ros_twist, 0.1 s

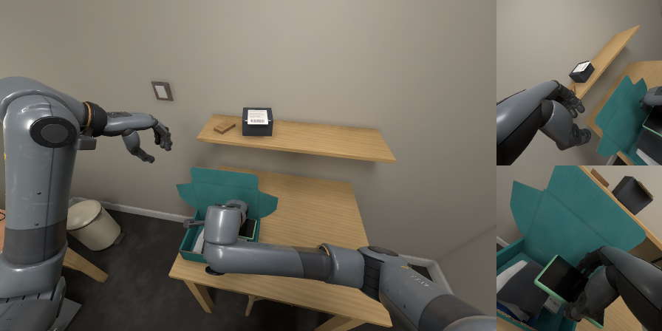R 456 50 974, 1 -1 -100, 98 -19 1, 65, tips 17 6 124, 27 87 125, 6 87 124, -16 87 121. L 509 230 1231, 17 -12 -98, -81 55 -21, 31, tips 17 -23 123, 26 -71 125, 6 -71 125, -15 -71 121. Base. Head 0 42. Camera 134 0 1520, 74 0 -67, 0 -100 0

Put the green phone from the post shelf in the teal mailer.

right_twist: {linear: {x: 0.042, y: 0.134, z: -0.063}, angular: {x: 0.00, y: 0.00, z: 0.00}}
right_gripper: {position: 0.050}
right_thumb: {thumb_x: 0.000, thumb_y: 0.000, thumb_z: 0.000}
right_index: {index_x: 0.000, index_y: 0.000, index_z: 0.000}
right_middle: {middle_x: 0.000, middle_y: 0.000, middle_z: 0.000}
right_ring: {ring_x: 0.000, ring_y: 0.000, ring_z: 0.000}
left_twist: {linear: {x: 0.000, y: 0.000, z: 0.000}, angular: {x: 0.00, y: 0.00, z: 0.00}}
left_gripper: {position: 0.031}
left_thumb: {thumb_x: 0.000, thumb_y: 0.000, thumb_z: 0.000}
left_index: {index_x: 0.000, index_y: 0.000, index_z: 0.000}
left_middle: {middle_x: 0.000, middle_y: 0.000, middle_z: 0.000}
left_ring: {ring_x: 0.000, ring_y: 0.000, ring_z: 0.000}
cmd_vel: {linear: {x: 0.000, y: 0.000}, angular: {z: 0.00}}
head: {pan: 0.00, tilt: 0.00}
